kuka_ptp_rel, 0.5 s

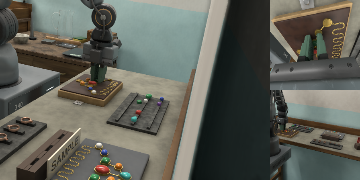R joints -17 7 133 0 40 -74, 362 93 880, -1 0 -100, 100 1 -1, 12. Torso joints 432. Camera 664 -719 1166, -20 92 -34, 96 26 14

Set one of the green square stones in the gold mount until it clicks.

PTP_REL {A1 -0.15, A2 -0.17, A3 0.10, A4 -0.01, A5 0.01, A6 0.14}
GRIP(26.8)
